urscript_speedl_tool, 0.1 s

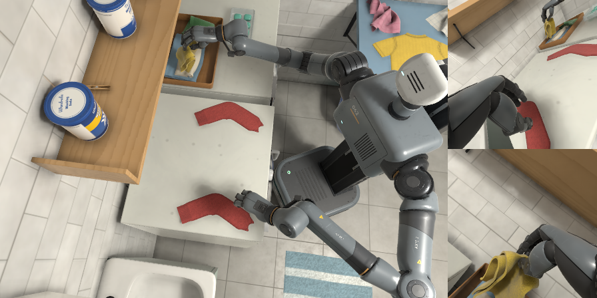R -149 1052 817, -65 76 -1, -76 -65 -1, 3, tips 13 41 121, 25 59 124, 6 62 125, -13 55 121. L 90 1105 187, -19 98 11, 82 22 -53, 34, tips 17 -22 123, 26 -73 125, 6 -72 124, -15 -72 121. Base. Camera 2095, 0 94 33, 100 0 0

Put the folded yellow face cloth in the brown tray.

speedl(in_tool([-0.101, 0.012, 0.026, 0.01, -0.20, 0.26]), a=5) # right
rq_move(255) # right
set_thumb([0.000, 0.000, 0.000]) # right
set_index([0.000, 0.000, 0.000]) # right
set_middle([0.000, 0.000, 0.000]) # right
set_ring([0.000, 0.000, 0.000]) # right
speedl(in_tool([0.000, 0.000, 0.000, 0.00, 0.00, 0.00]), a=5) # left
rq_move(164) # left
set_thumb([0.000, 0.000, 0.000]) # left
set_index([0.000, 0.000, 0.000]) # left
set_middle([0.000, 0.000, 0.000]) # left
set_ring([0.000, 0.000, 0.000]) # left
set_base([0.000, 0.000, 0.00])
